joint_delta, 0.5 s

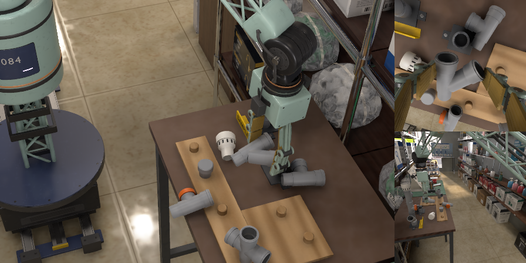R joints -34 54 72 2 59 -66, 800 525 127, -8 -2 -100, 99 15 -8, 94. Torso joints 145. Camera 1746 9 1309, -65 23 -72, 32 95 2

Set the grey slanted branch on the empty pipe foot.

R595485580905440115490
